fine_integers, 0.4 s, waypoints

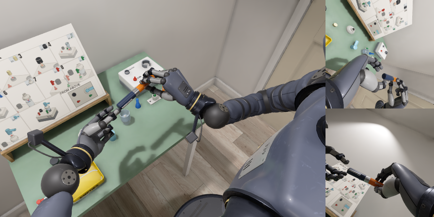R 474 -10 316, 92 22 -33, 31 12 94, 13, tips 14 30 125, 23 58 125, 5 58 125, -10 43 56, -22 42 51. L 479 116 294, 0 -99 14, -71 10 70, 37, tips 15 -20 124, 24 -72 125, 7 -72 125, -9 -40 66, -21 -39 60. Base. Camera 136 288 786, 41 -45 -80, -73 -68 1
47428,-961,31632,12630,16675,11460,1343,1390,2988,12470,2264,5822,12523,461,5839,12501,-1022,4270,5592,-2197,4166,5072,47886,11616,29391,13530,-5601,6485,3699,1517,-2020,12447,2362,-7193,12545,650,-7246,12522,-946,-3991,6638,-2138,-3908,5979,0,0,0

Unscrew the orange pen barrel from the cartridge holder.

47417,-915,31621,12635,16655,11440,38,1751,6274,11081,2097,4265,11870,496,4341,11717,-1058,4218,5573,-2128,4082,5142,47893,6414,30083,13529,-5599,6485,2915,1516,-2260,12463,2411,-7097,12599,650,-7105,12576,-1018,-3987,6646,-2132,-3912,6028,4,0,2
